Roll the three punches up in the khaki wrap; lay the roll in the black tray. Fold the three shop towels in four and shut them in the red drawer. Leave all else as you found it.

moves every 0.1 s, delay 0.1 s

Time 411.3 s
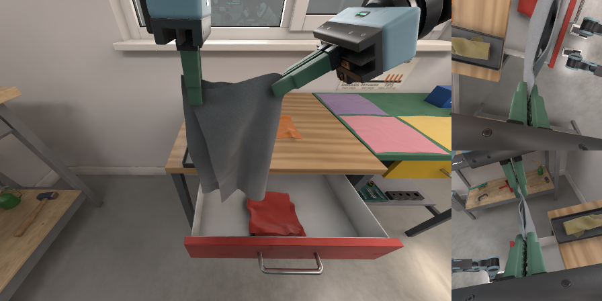C542 R518526306418557501501499600004e622527268 L490530306494600501499501400002e423497278 E500542

R500518492 L500518492499500507500
R500517492e505504495 L500516492499500507500
R499515493499500500500e506504495 L500515493500500507500
R500513494e504503496 L499513494500500506500
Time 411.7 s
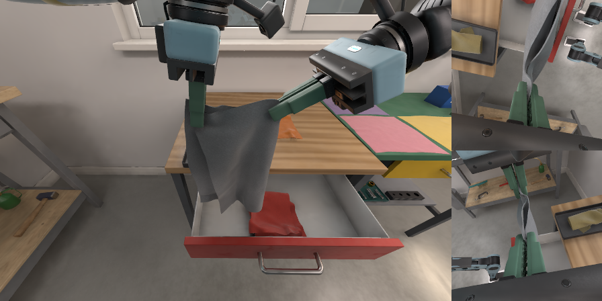C542 R518532303418557501501500600004e625529266 L490536303485599500499500400002e426498279 E500542

R500512495 L500511495500500505500
R500509496 L500509496500500504500
hold
R500501500
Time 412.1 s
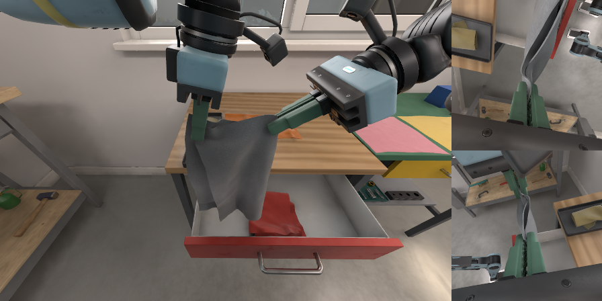C542 R518536301418557501501500600004e626530264 L489540301479598500499500400002e427498280 E500542

L500500500
hold
hold
R500501497 L499501497
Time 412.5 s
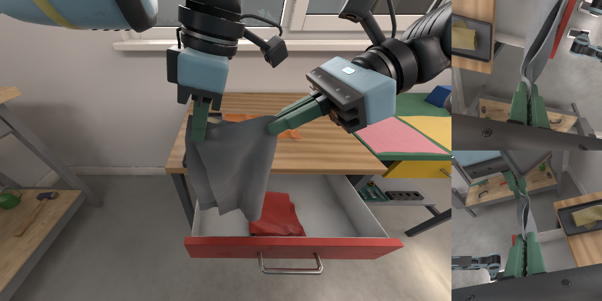C542 R518536301418557500501500600004e626530265 L489540301479598500499500400002e427498280 E500542

R499503493 L498503493
R498505489500499500500 L498505490
R498506487 L498506487499500500500
R498507486 L497507486
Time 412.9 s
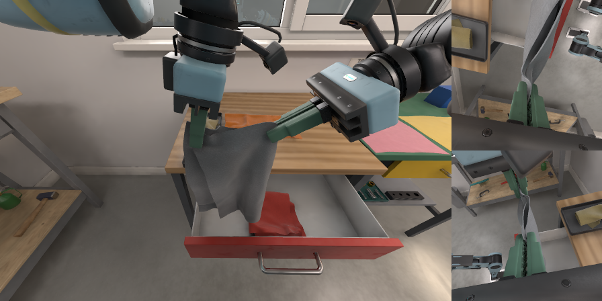C542 R517538297418557500500500600004e627531263 L489542297479598500499499400002e425498279 E500542

R498508486499500500500 L497507485499499500500e493494495
R498508486 L497508486e494487490
R499508487499499500500 L497508488e496485489
R499510490 L498510490e497487490
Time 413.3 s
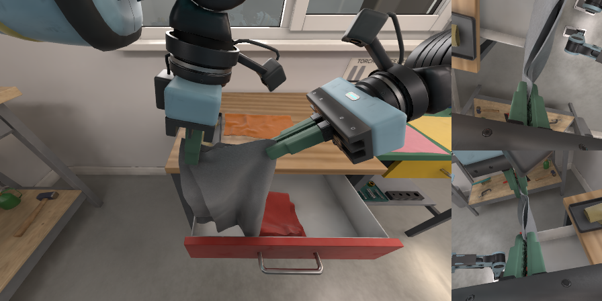C542 R516542291418557499499501600004e629532261 L487546291479598499500499400002e423494276 E500542

R498511492 L499511492e498490492
R499513494 L499512493e499492494
R499514495 L499513495e499494495
R499514499 L499513499e500498498
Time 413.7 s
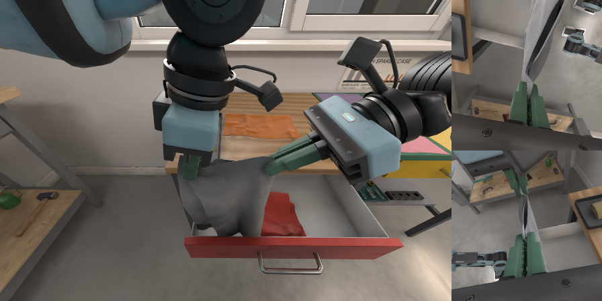C542 R516547288418557498499501600004e630534260 L487551288479598499500499400002e423491273 E500542

R500513504 L500513504e501503502
R501513509 L500513509e501506505
R500513513 L500514513e502508507
R500513516 L500513516e502508507
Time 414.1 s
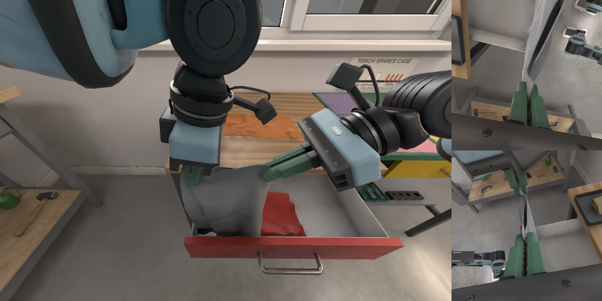C542 R516553291418557498499501600004e630537261 L487557291479598498500498400002e423493275 E500542

R500513517501501499500 L500513516e502508506
R500513517 L500513517501501499500
R501513518501501500500 L500513518
R501513520 L500513520501500499500
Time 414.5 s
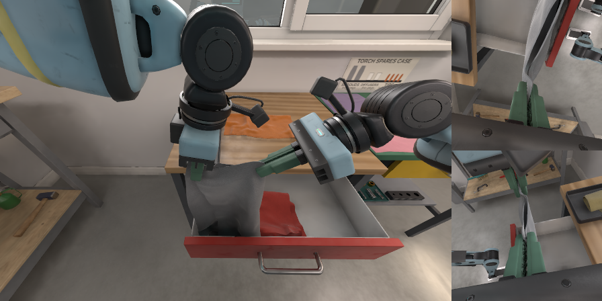C542 R516559299418558499499500600004e628540263 L487562299480598499499499400002e424497278 E500542

R500514520500501500500 L500514520501500499500
R500514520 L500514520
R500514520500501500500 L500515519
R501515520 L500515519
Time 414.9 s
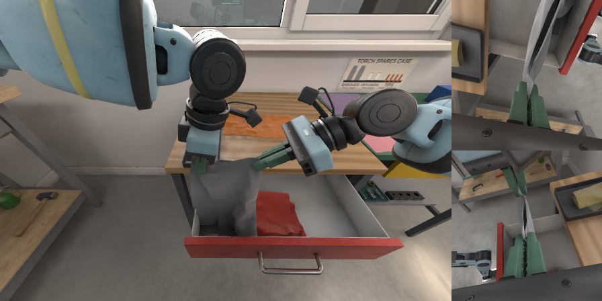C542 R516565307418557500500500600004e625543267 L487569307481598500499499400002e425502281 E500542

R501516520e494505506 L500516520501500499500
R500516518 L500516519
R500515517 L499516517500500499500
R501516515 L500516515
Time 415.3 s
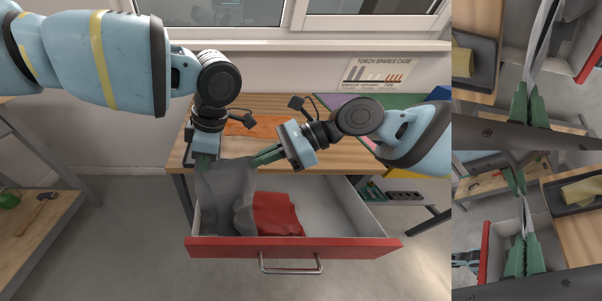C542 R516572316418557500500500600004e622547270 L487576316482598500499500400002e427507285 E500542

R501516514 L500516514500500498500
R501517513 L500517512e502509504
R500517512 L499517511500500498500e502509504
R500515510 L500515510e501508503
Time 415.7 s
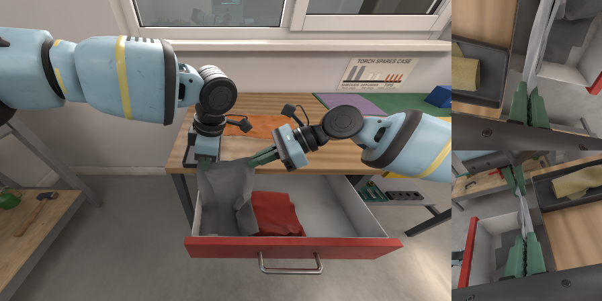C542 R516579321418557500500500600004e620551272 L487583321485599500499499400002e428512287 E500542

R500511508 L500512508501500499500
R500507505 L500507505501500499500
hold
hold
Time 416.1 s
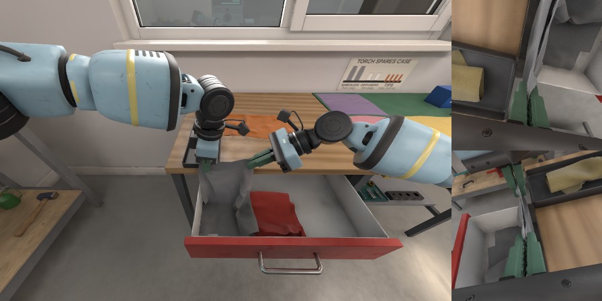C542 R516583324418557500500501600004e618552272 L487587324486599500499500400002e428514288 E500542

L500500500
hold
R501501500 L500501499
R501504497 L500505497
R500508493499499500500 L500509495
R500511491499498500500 L500511493
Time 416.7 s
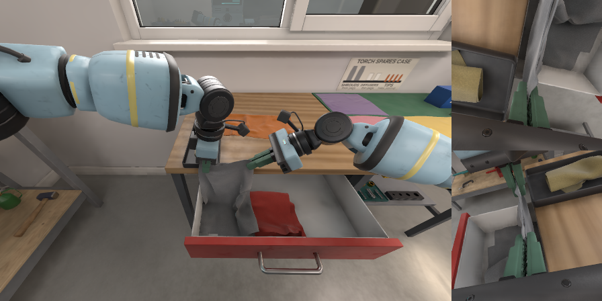C542 R516584323418557500500501600004e619553272 L487588323486599500499500400002e428515288 E500542

R500513490499498500500 L499512491
R500513488498498500500 L499513489
R500511487498497500500 L500512488
R500511485498497499500 L500511487
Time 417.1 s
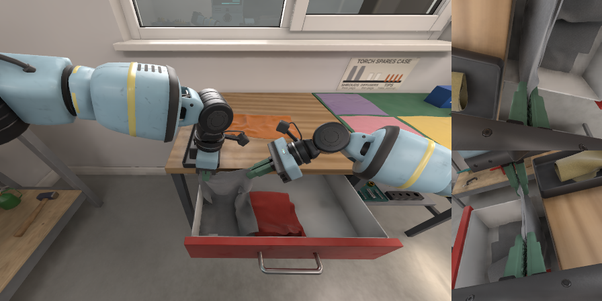C542 R516589318418557496497503600004e620556270 L487593319486599500499500400002e427516288 E500542

R500511484498498499500 L500511487500500499500
R500512484498498499500 L500512486
R500512484498497499500e503501497 L500513486500500499500e497501500
R500513485498497499500 L500513487500500499500e497502500
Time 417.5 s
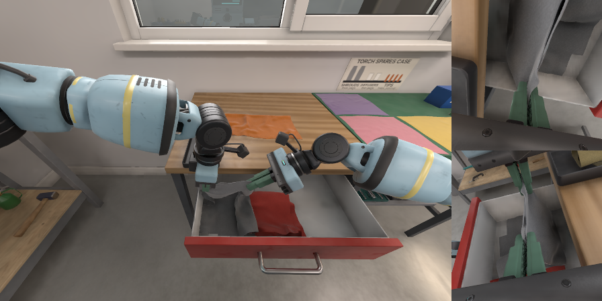C542 R516595310419558490493506600004e621557269 L487599312487599500499500400002e425518288 E500542

R500513485498497498500 L500513488500500498500e497502500
R500514486497497498500 L500513488e497505501
R500513487498497498500 L499513489500500499500e497505501
R500514488498498498500 L500514489500500498500e499504501
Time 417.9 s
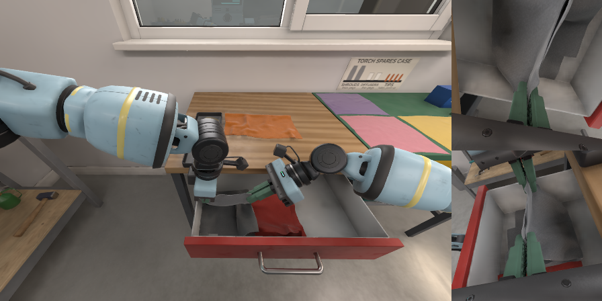C542 R516600305421560486489509599004e622559268 L487604307489599500499500400002e424519288 E500542

R501514489498498498500 L500514491e504494499
R501514491498498499500 L500514492500500498500e511485497
R500515492499498498500 L500514493500500498500e515482496
R500514494499499498500 L500514494500500498500e516486497
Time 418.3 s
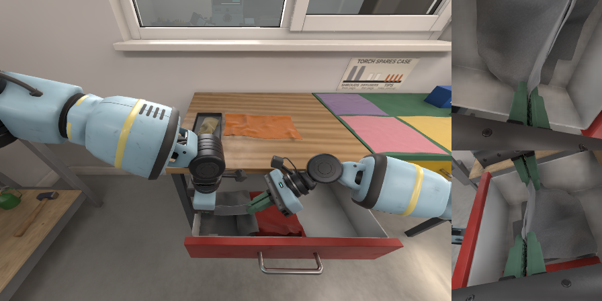C542 R516606300423561482486512598004e621561268 L487610303492600500499500400002e428514288 E500542

R500513495499499498500 L500513495e514488497
R500512496 L500511496500500499500e512492498
R500509497499499499500 L500508497500500499500e509493498
R500504498 L500504499e504496499
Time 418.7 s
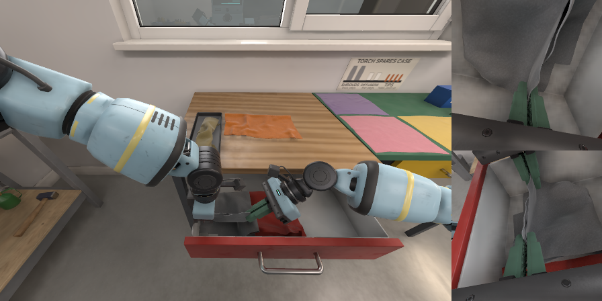C542 R516612298424562480485513598004e621562268 L487616301494600500499500400002e433511287 E500542

Le501500500
hold
hold
R501499499500500500510 L499500499499500500510
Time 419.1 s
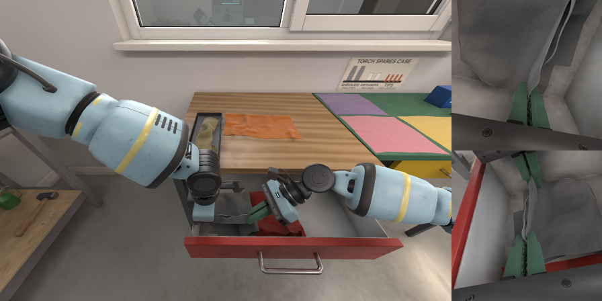C542 R516612298425563480485513598004e621563268 L487617301494600500499500400002e433511287 E500542

R501500498500500500513 L499500497498500500518
R500500497 L500501496
R500500497500500500505 L501501496498500500505
R500500497 L500501495497500500500
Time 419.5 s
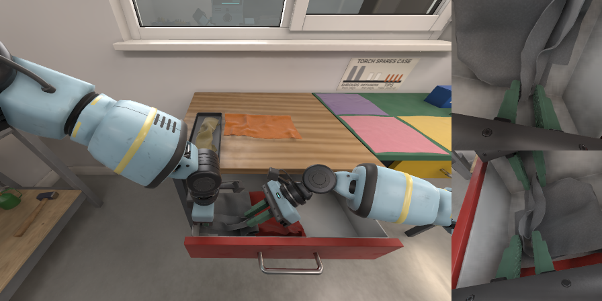C542 R516612297425563480485513598021e621562267 L487617300494600498499498400025e433511287 E500542

R500500498 L500500495497500500500
R502498499 L500500493496500500500
R504496500 L500500492495500500500
R507494500 L500500491494499500500
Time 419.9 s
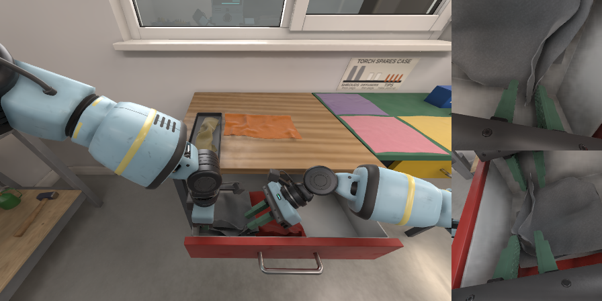C542 R517611296425563480485513598022e622562267 L487617297494599491499491400025e431513287 E500542

R510492500 L501499491493499500500
R512489500 L500499493494500500500
R514487500 L500498495496500500500
R517485501501499499500 L501495496
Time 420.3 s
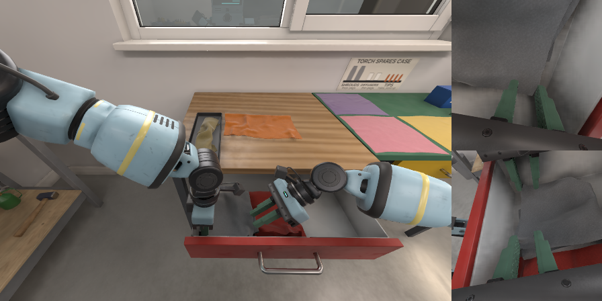C542 R521608296425563480485513598022e626560263 L487616294495599484500484401025e430515288 E500542

R519482502503499497504 L503491498
R523476504505498496500 L504486499500500499500
R526472506506497495504 L504483499e499490496
R526471507507497494500 L504481499e499487495
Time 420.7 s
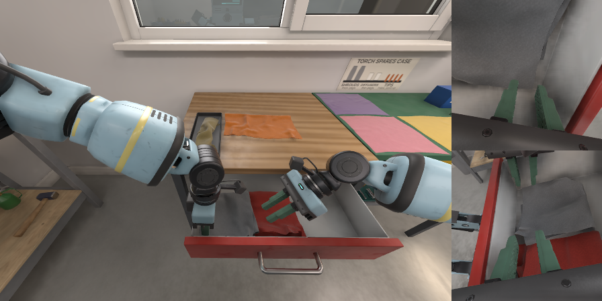C542 R531599297428567482483508598029e631553259 L488612293495598483500483401025e429512287 E500542

R525473507507497494500 L504480499500500499500e498488495
R521478506506497494500 L504483499
R516483505504497495500 L503488499
R509491503 L501493500
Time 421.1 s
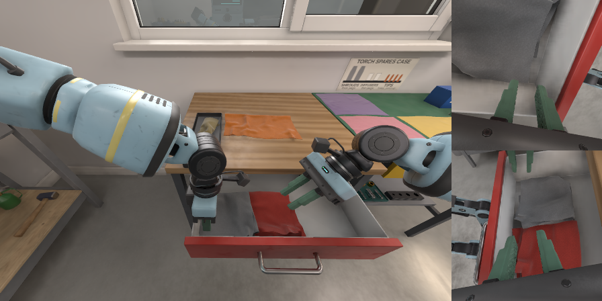C542 R541587301436575486479500598029e633547256 L490604292496598483500483401025e429508285 E500542

hold
R500500500500500500500
hold
R499500499500500500506 L500499500
R497498498499500498500 L496492502500501499500
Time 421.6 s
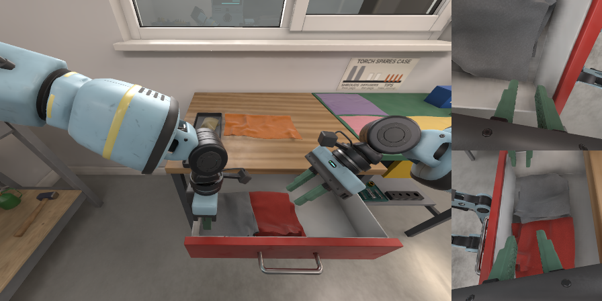C542 R542587301436576486478500598029e633547256 L490603293496598483500483401025e428508285 E500542

R495497496497500496507 L492483504501502498503
R492495494496500495500 L488477504502503498500
R490495492495499493507 L486474505502504498500e472496492
R490495491494499492500e489489515 L484473506502504498500e468503493
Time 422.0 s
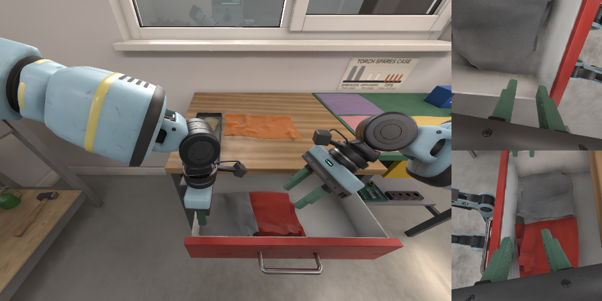C542 R539585298442580481478507597048e630545260 L485593294499599486495485401028e419505282 E500542

R489495491493500492507 L482475507502505498504e469505493
R488496491494500492500 L480475508503507498500e473502491
R486498490494500492506 L477476509503509499503e472503490
R483499488493500492500 L473476512503512499500e469511491
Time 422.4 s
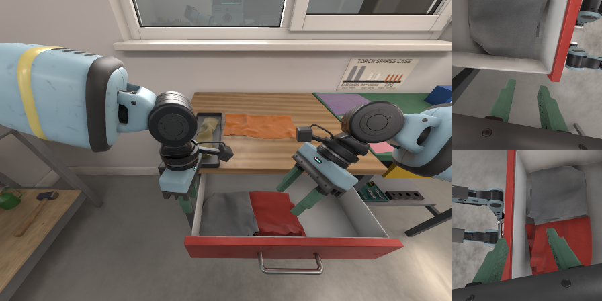C542 R534583295451584475479517596061e625541267 L478583297500599489486490402035e406506278 E500542

R480500487493499492508 L469476514503515499504e468516491
R475501485492499491500 L467476515503517499500e469517490
R471502483492499490507 L466476515503518499503e472515489
R469504482492500490500 L466478515503518500500
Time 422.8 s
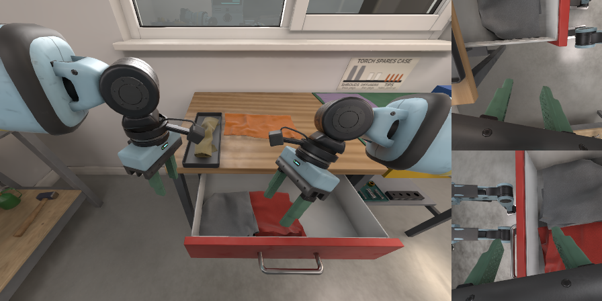C542 R525583288463586465482531593075e613538277 L464572303500600494463495407042e392513273 E500542

R468504482492500490505 L468480514503517500500
R470505483492500491500 L473482513503515500500
R471506485494500492500 L477485511502513500503
R475507488496500493500 L483489508501510500500
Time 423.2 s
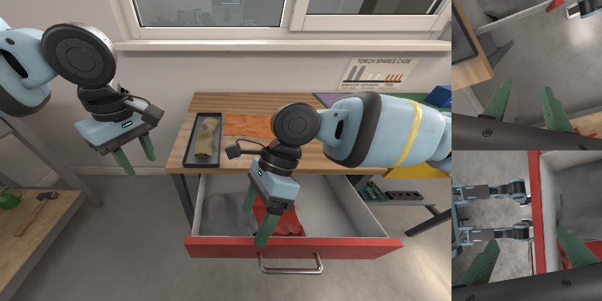C542 R511585281476586455487544589081e597537286 L451564309500600499442499419045e385514268 E500542

R480507491497500494500 L489494505501506500500
R485510495498500496500 L495497502501503501500
R488513497500500497503 L499499501
R491518499500500497500 L501500500500500500500
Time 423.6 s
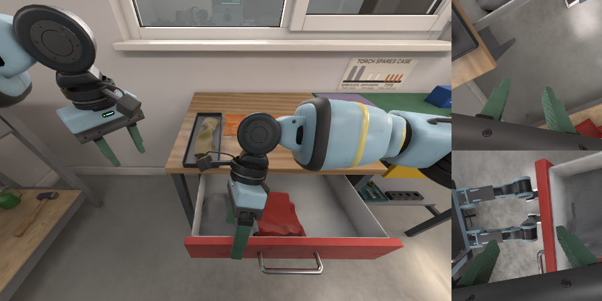C542 R503589278483586451491548587081e587538290 L447561311500600500435500424045e384514267 E500542

R492522499500500497500e487506504
R493523499e490507503
R496522499
R499521500
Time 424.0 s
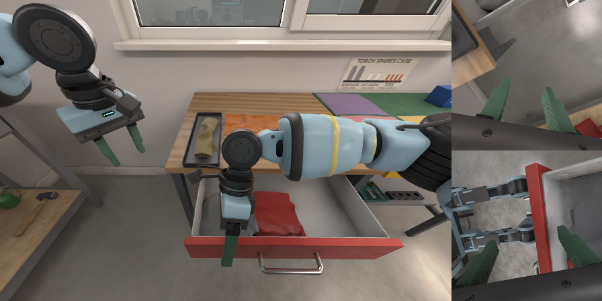C542 R500598277486586451492548587084e583541291 L447561311500600500435500424045e384514267 E500542

R500521500
R500520500
R500518500
R500515500
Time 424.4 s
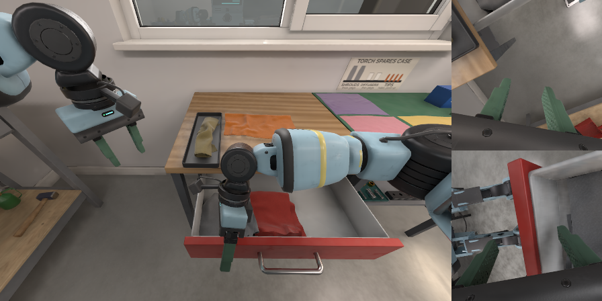C542 R500608277486586451492548587084e582546291 L447561311500600500435500424045e384514267 E500542

R500512501
R500507500
hold
R500500500500500499500
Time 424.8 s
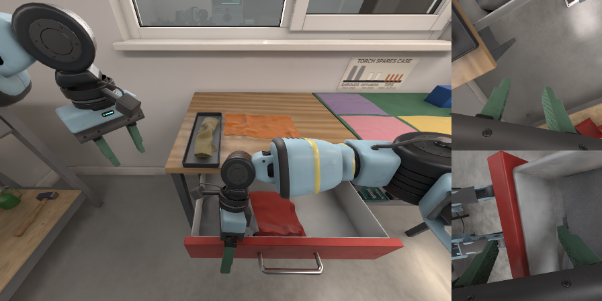C542 R500611277486586451492548587084e582548291 L447561311500600500435500424045e384514267 E500542

hold
hold
R499502500
R498505500500500499500
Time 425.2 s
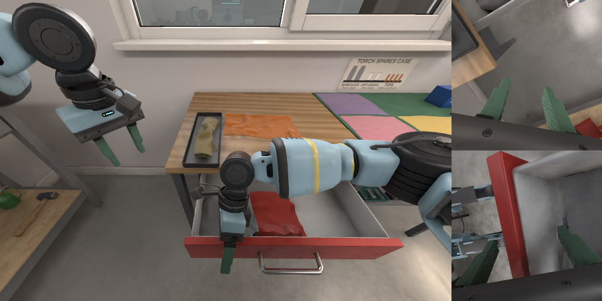C542 R500611277486586451493548587084e581548291 L447561311500600500435500424045e384514267 E500542

R498508500499500498500
R498508500
R498507500499500499500
R498505500499500499500
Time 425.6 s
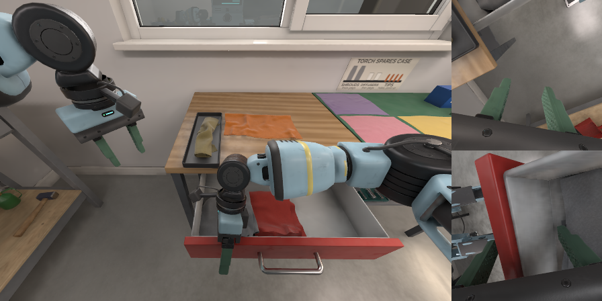C542 R499614277488586450494549587084e579550292 L447561311500600500435500424045e384514267 E500542

R498503500
hold
hold
hold
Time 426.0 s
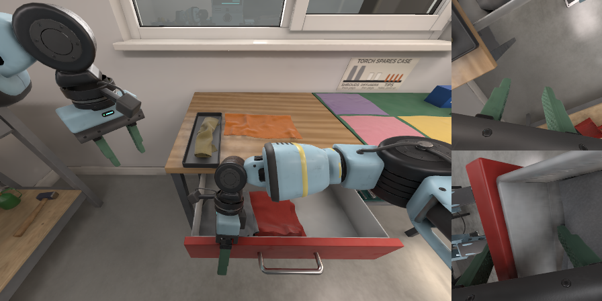C542 R498616277489586450494550586084e578551292 L447561311500600500435500424045e384514267 E500542

R500501500
R500503500
hold
hold
hold
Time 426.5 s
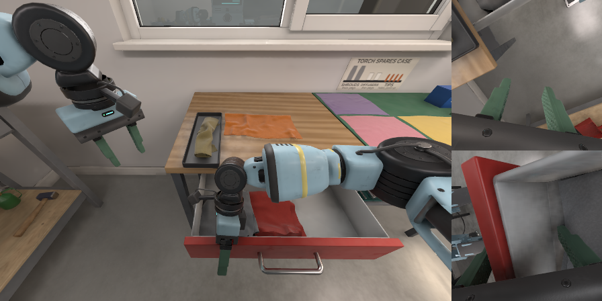C542 R498616277489586450494550586084e578551292 L447561311500600500435500424045e384514267 E500542

R500501500
hold
R500501500
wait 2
R500501500
R500502500
hold
R501502500
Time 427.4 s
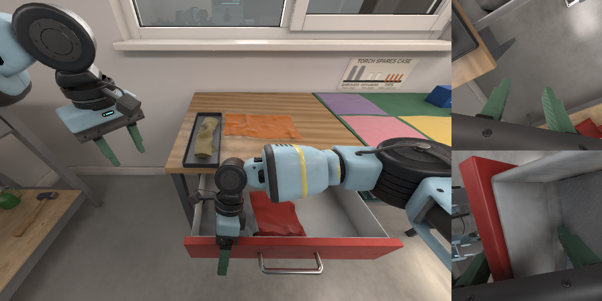C542 R498617277489586450494550587084e578551292 L447561311500600500435500424045e384514267 E500542

hold
R500502500500500499500
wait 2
R498501500
R496501500
